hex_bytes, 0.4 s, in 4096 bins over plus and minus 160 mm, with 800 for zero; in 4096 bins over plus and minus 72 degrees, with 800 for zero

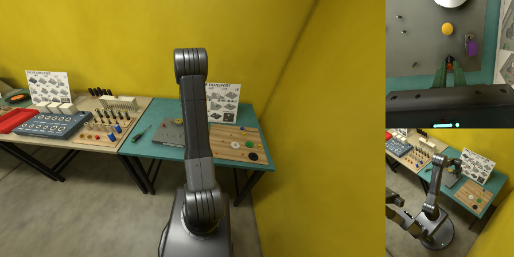R 17 610 692, 0 100 0, 19 0 98, 12. Base. Head 8 43. Camera 1527, 0 69 72, 100 0 0

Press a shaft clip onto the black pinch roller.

8007FE7F27F6801800C0F800800800800800
